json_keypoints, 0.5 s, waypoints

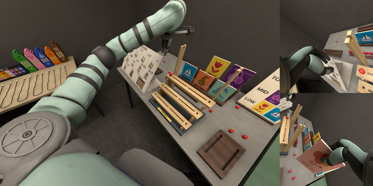R 450 -332 420, 16 5 -99, 95 25 17, 3, tips 13 31 105, 21 46 106, 6 47 106. L 622 161 318, 1 0 -100, -89 -45 -1, 22, tips 13 -22 105, 20 -57 105, 5 -57 105. Base. Head 28 44. Camera 124 34 574, 55 34 -77, 47 -88 -6
{"right": {"points": [430.4, -338.3, 538.3, 438.6, -335.4, 418.0, 460.6, -329.6, 421.9], "thumb": [13.1, 30.6, 104.8], "index": [20.6, 45.8, 106.0], "middle": [5.9, 46.7, 105.5]}, "left": {"points": [621.0, 161.0, 438.4, 603.6, 151.7, 318.2, 640.9, 170.6, 318.6], "thumb": [12.9, -22.3, 104.8], "index": [19.7, -56.8, 105.4], "middle": [5.3, -56.5, 105.5]}, "base": [0.0, 0.0, 0.000], "head": [0.489, 0.772]}

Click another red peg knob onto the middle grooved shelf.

{"right": {"points": [431.0, -335.1, 539.0, 440.8, -331.9, 419.0, 459.8, -326.9, 422.4], "thumb": [13.6, 34.9, 103.7], "index": [20.0, 43.5, 105.2], "middle": [5.7, 44.9, 104.8]}, "left": {"points": [621.8, 164.2, 437.6, 604.3, 154.6, 317.5, 641.4, 173.5, 317.8], "thumb": [12.8, -22.1, 104.8], "index": [20.5, -57.2, 105.2], "middle": [5.8, -56.2, 105.3]}, "base": [17.8, 63.8, -0.082], "head": [0.487, 0.772]}
